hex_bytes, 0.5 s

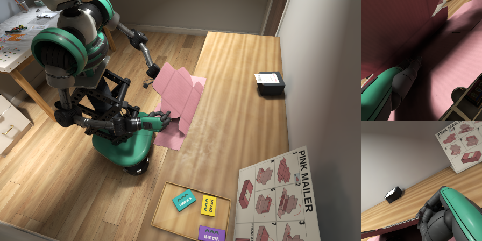R -98 677 578, 56 32 76, 82 -11 -56, 0, tips 21 44 80, 18 50 125, 6 44 74, -10 40 66, -22 39 60. L -75 828 782, 21 97 -14, -79 26 55, 29, tips 55 -104 74, 27 -142 98, 4 -154 101, -18 -144 98, -40 -123 85. Base. Camera 1591, -4 79 62, 100 6 0

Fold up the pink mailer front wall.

96AC158C77F07FF807FFF8008008007F87F67F9800800800800800800800800800800800800800800800DAB8008008008008008008008008007FF7F47EF800800800800800800
